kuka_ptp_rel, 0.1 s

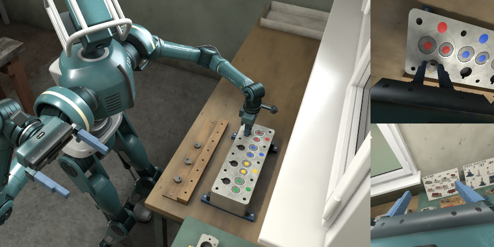R joints 15 80 58 122 -98 92 25, 344 -451 588, 96 -5 -27, -6 -100 -2, 110. L joints 65 40 -65 80 -111 93 35, 545 257 117, 4 0 -100, 0 -100 0, 29. Torso joints 431. Base. Camera 688 -745 1142, -28 64 -71, 91 42 2

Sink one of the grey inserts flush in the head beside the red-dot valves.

L: GRIP(38.8)
